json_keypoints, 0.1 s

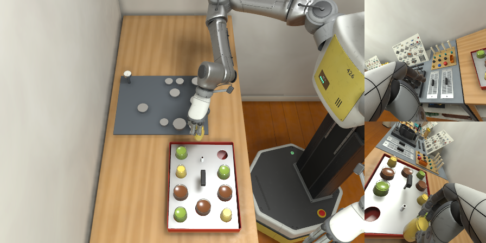R 575 -76 154, 0 0 -100, 64 77 0, 26, tips 15 27 134, 26 69 136, 7 70 135, -11 47 60. L 384 449 362, 0 0 -100, -95 -30 0, 104, tips 9 10 133, 25 -112 135, 6 -113 135, -11 -113 131. Base. Camera 809 595 1268, -13 -54 -83, -97 24 0
{"right": {"points": [574.3, -76.2, 274.2, 560.0, -94.1, 154.2, 589.4, -58.7, 154.3], "thumb": [14.7, 27.1, 134.0], "index": [25.9, 69.0, 135.6], "middle": [6.7, 69.8, 135.3], "ring": [-10.9, 46.8, 60.2]}, "left": {"points": [384.2, 449.3, 481.9, 325.0, 430.6, 362.1, 443.1, 467.4, 361.7], "thumb": [8.8, 9.9, 133.1], "index": [24.9, -112.5, 134.8], "middle": [6.5, -112.6, 135.3], "ring": [-11.4, -113.2, 131.3]}, "base": [0.0, 0.0, 0.000]}

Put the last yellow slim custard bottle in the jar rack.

{"right": {"points": [533.8, -35.0, 269.5, 524.2, -47.8, 149.5, 542.1, -22.4, 149.4], "thumb": [15.7, 49.1, 128.2], "index": [23.9, 57.2, 131.8], "middle": [6.4, 59.9, 131.4]}, "left": {"points": [384.2, 449.3, 481.8, 324.9, 430.5, 362.0, 443.0, 467.3, 361.6]}}
